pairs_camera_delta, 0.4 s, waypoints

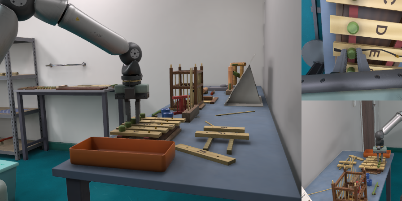R -61 65 961, 3 99 14, 99 -1 -15, 20. Camera 1072, -3 -99 -14

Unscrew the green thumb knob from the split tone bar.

position x=+0 y=+0 z=+0 rotation rx=-1.7 ry=-49.1 rz=-6.7 grip=-20
